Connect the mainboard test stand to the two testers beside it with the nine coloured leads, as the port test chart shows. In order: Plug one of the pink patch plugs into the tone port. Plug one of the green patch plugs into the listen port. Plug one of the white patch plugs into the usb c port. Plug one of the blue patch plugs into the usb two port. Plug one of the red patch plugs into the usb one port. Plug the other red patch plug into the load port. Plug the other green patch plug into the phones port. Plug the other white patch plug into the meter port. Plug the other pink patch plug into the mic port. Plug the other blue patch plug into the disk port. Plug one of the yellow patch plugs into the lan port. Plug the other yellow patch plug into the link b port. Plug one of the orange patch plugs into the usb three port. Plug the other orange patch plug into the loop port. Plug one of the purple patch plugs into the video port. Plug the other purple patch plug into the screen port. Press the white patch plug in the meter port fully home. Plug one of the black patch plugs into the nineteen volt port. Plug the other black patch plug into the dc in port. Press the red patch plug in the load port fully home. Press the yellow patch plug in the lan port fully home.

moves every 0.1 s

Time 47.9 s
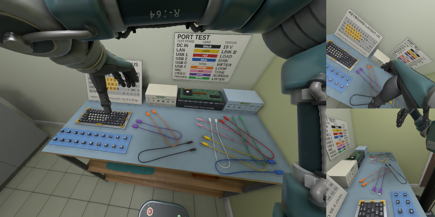C546 R464549308500600500507500600096t515488623i521606624m504606625r487607622l472604602e545500293 E504546

hold
hold
hold
hold
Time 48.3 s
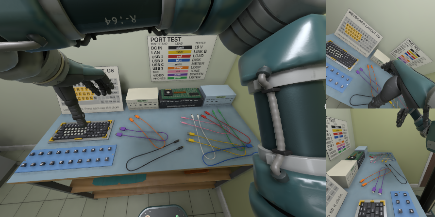C545 R453550302500600500493500600096t515488623i521606624m504606625r487607622l472604602e535500299 E496545

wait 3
Rm500499500
Ri498500500m500485500r500492501l500499501
Ri496500500m500453485r500462496l502480507
Ri495500500m501446465r502438471l505448498
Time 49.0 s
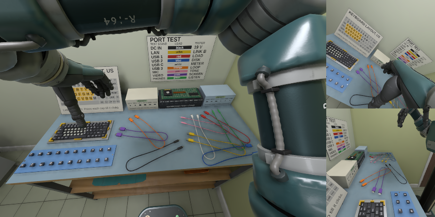C545 R453550302500600500493500600092t515488623i519605624m504583623r487591623l472598605e535500299 E496545

Rm502461454r503449450l507439471
Ri498500500m502484466r503476452l505461452
Rl502488465
Rr500500492l500501484
